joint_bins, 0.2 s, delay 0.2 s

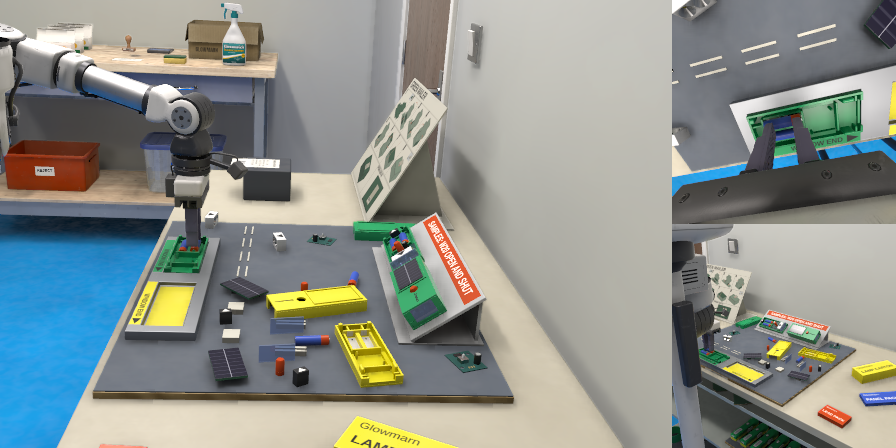R joints -109 98 100 129 90 77 -18, 499 273 873, 0 1 -100, 0 -100 -1, 24. Torso joints 649. Base. Camera 671 -965 1346, 6 94 -33, 100 -5 5

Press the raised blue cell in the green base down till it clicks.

129 127 130 127 130 127 128 55 128 128 128 128
